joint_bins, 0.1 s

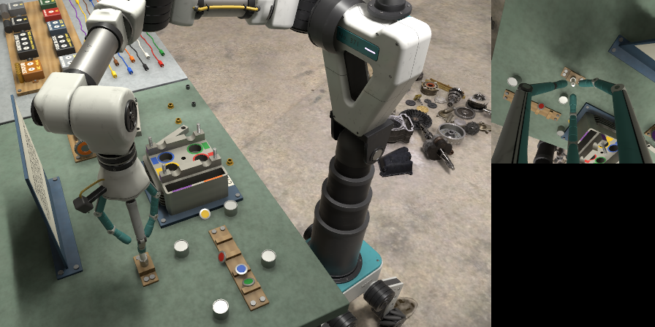R joints 106 14 -104 65 -74 86 -31, 620 23 99, 0 0 -100, -17 -99 0, 28, tips 0 -20 200, 18 10 199, -17 10 200. Torso joints 323. Camera 760 571 777, -42 -60 -68, -82 57 0

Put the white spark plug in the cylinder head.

127 128 128 128 127 127 126 42 128 128 128 128 128 128 128 128 128 128
